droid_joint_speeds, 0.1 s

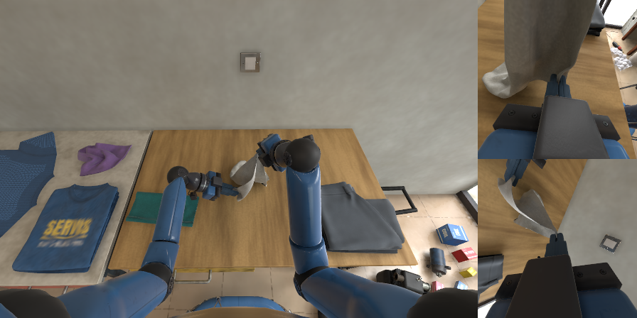R joints -14 13 132 7 -101 -113, 544 -74 1140, 65 28 -71, 50 54 68, 2. L joints -1 12 84 57 -89 -88, 520 17 928, 5 -84 -54, -100 -1 -7, 5. Torso joints 737. Base. Head 0 52. Camera 105 0 1656, 62 0 -78, 0 -100 0

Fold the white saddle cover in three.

[0.12, 0.22, -0.08, 0.06, -0.15, 0.22, 1.00, -0.02, 0.05, 0.50, -0.36, -0.13, 0.41, 0.98, 0.000, 0.000, 0.000, 0.00, 0.00, 0.00]
